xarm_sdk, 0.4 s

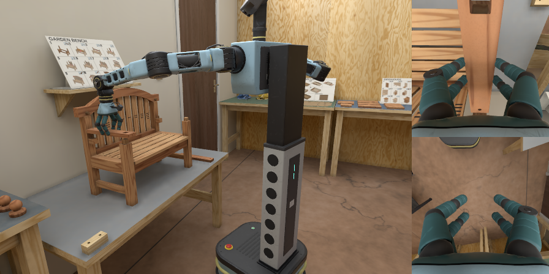R 214 -470 496, 0 0 -100, 100 -1 0, 44, tips 19 -30 131, 19 30 131, -19 30 131, -19 -30 131. L 464 585 360, 0 0 -100, -28 96 0, 43, tips 18 29 130, 19 -30 131, -19 -30 131, -19 29 131. Base. Camera -678 1105 648, 68 -68 -27, -71 -70 -3
right.set_servo_cartesian([214.4, -469.9, 495.6, 179.9, -0.1, 89.7])
right.set_gripper_position(335)
right.move_thumb(18.9, -29.7, 130.6)
right.move_index(18.6, 30.5, 131.0)
right.move_middle(-18.6, 29.9, 131.0)
right.move_ring(-18.6, -30.0, 130.9)
left.set_servo_cartesian([464.3, 585.2, 359.7, 179.9, -0.2, -163.5])
left.set_gripper_position(328)
left.move_thumb(18.3, 29.0, 130.1)
left.move_index(18.6, -30.3, 131.2)
left.move_middle(-18.6, -30.3, 131.1)
left.move_ring(-18.6, 29.1, 130.8)
base.move(0.0, 0.0, 0.0)

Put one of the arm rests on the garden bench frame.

right.set_servo_cartesian([214.8, -470.1, 495.4, 179.9, -0.1, 89.7])
right.set_gripper_position(336)
right.move_thumb(18.9, -29.8, 130.6)
right.move_middle(-18.6, 29.8, 131.0)
right.move_ring(-18.6, -29.4, 130.9)
left.set_servo_cartesian([466.9, 586.0, 357.5, 180.1, 0.2, -163.5])
left.set_gripper_position(214)
left.move_thumb(18.0, 4.9, 122.1)
left.move_index(18.6, 8.8, 113.5)
left.move_middle(-18.6, 9.0, 113.4)
left.move_ring(-18.6, -8.8, 114.3)
base.move(0.0, 0.2, 0.0)
